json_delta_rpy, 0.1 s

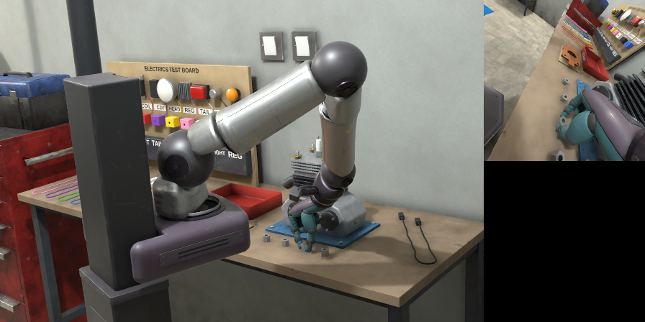R 390 71 815, -1 0 -100, -3 100 0, 5, tips 15 32 124, 16 60 125, 7 45 64, -10 43 57, -22 41 52. Base. Camera -523 -1169 1451, 50 82 -26, 84 -54 -7

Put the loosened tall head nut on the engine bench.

{"arm": {"grip": 0.00, "thumb": {"thumb_x": 0.0, "thumb_y": -2.1, "thumb_z": 0.5}, "index": {"index_x": 0.0, "index_y": 2.2, "index_z": 0.6}}}
